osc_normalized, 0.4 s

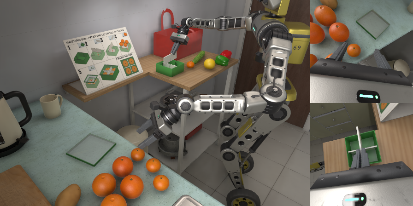R 538 -149 162, 30 55 -78, 88 -48 0, 4. L 518 616 84, 71 28 -65, 36 -93 -1, 80. Base. Camera 309 1245 632, 21 -83 -51, -97 -24 0

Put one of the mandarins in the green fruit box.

[0.000, 0.000, 0.000, 0.000, 0.000, 0.000, 0.99, 0.003, 0.033, -0.011, -0.023, 0.011, 0.017, -0.45, 0.000, 0.000, 0.000]
